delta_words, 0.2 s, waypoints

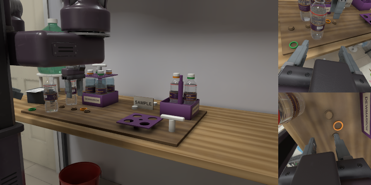R -300 215 1016, 0 100 0, 63 0 78, 48. L -510 193 917, 76 42 50, 55 0 -83, 80. Base. Camera 315, 0 20 98, 100 0 0

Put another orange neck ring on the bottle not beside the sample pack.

R right 3 down 6 away 4 L right 0 B500500500
